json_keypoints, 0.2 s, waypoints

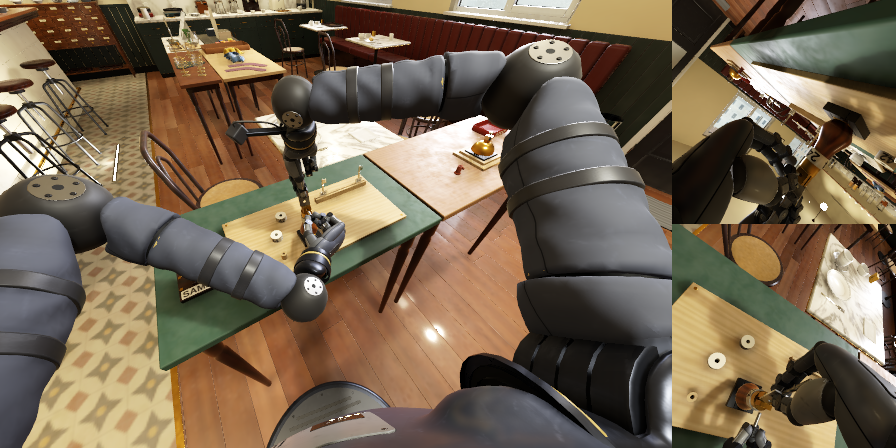R 552 -72 989, -26 -8 -96, 96 4 -26, 0, tips 15 40 124, 23 52 125, 6 54 125, -10 43 56, -22 42 51. L 493 -82 949, 99 16 0, -15 93 34, 4, tips 16 -36 124, 24 -57 125, 6 -53 124, -10 -43 56, -22 -42 51. Base. Camera 126 -24 1336, 64 -20 -74, -30 -95 0
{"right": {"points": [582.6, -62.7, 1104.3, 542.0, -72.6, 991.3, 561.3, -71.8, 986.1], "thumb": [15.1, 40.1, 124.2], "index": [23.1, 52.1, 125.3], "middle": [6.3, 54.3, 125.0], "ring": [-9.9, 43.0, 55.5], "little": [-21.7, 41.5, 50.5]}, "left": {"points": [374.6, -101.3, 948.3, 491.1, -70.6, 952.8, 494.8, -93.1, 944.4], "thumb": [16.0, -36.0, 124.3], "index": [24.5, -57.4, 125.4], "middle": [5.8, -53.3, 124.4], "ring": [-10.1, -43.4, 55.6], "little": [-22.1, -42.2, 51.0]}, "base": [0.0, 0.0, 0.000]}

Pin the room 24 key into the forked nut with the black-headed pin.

{"right": {"points": [562.7, -66.2, 1107.6, 537.0, -74.0, 990.2, 556.8, -73.1, 987.5], "thumb": [18.0, 52.1, 120.1], "index": [21.8, 44.4, 122.6], "middle": [6.3, 49.3, 122.6], "ring": [-10.1, 42.4, 55.9], "little": [-21.1, 40.7, 52.2]}, "left": {"points": [374.2, -101.8, 949.5, 491.0, -72.4, 951.9, 494.1, -90.9, 945.1], "thumb": [16.0, -45.0, 121.4], "index": [23.3, -52.3, 123.7], "middle": [6.2, -49.5, 122.6], "ring": [-10.2, -43.6, 55.4], "little": [-21.6, -41.8, 50.9]}}
